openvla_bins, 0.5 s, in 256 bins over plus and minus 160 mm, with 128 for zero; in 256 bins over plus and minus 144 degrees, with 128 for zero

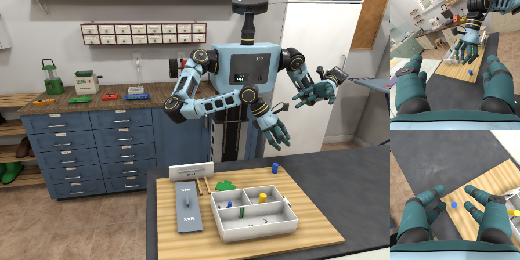R 326 44 838, 60 79 14, -36 41 -84, 34, tips 19 -26 131, 19 25 131, -19 26 131, -19 -26 131. L 454 -117 873, -72 52 -47, -54 2 84, 112, tips 19 66 131, 19 -66 131, -19 -66 131, -19 66 131. Base. Camera 571, 0 -89 -45

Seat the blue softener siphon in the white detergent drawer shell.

127 162 145 128 128 129 79 128 128 128 128 128 128 128 128 128 128 128 128 128 128 128 128 128 128 255 128 128 128 128 128 128 128 128 128 128 128 128 128 128 128
